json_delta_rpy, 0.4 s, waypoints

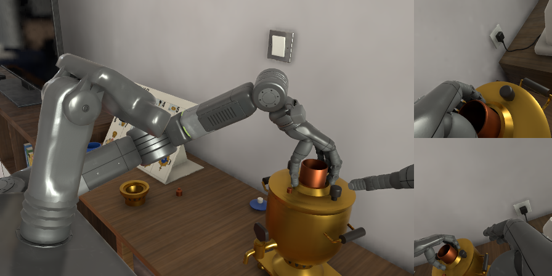R 496 -264 405, 24 84 -48, 95 -31 -7, 96, tips 15 -12 123, 21 106 124, 4 106 125, -13 107 122, -28 104 102. L 636 -65 269, -5 -8 -100, -85 52 0, 67, tips 16 -6 124, 21 -88 125, 4 -89 125, -12 -82 122, -27 -84 109. Camera -2 -432 652, 61 69 -39, 76 -65 4

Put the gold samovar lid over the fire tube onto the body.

{"right": {"position": {"x": 0.0, "y": -0.2, "z": -0.1}}, "left": {"position": {"x": -0.3, "y": 0.3, "z": 1.4}, "grip": 0.77, "thumb": {"thumb_x": -0.1, "thumb_y": 3.0, "thumb_z": 0.0}, "index": {"index_x": 0.0, "index_y": -4.0, "index_z": 0.0}, "middle": {"middle_x": -0.2, "middle_y": -3.7, "middle_z": 0.1}, "ring": {"ring_x": 0.0, "ring_y": -4.0, "ring_z": -0.1}, "little": {"little_x": 0.0, "little_y": -2.6, "little_z": 0.0}}}
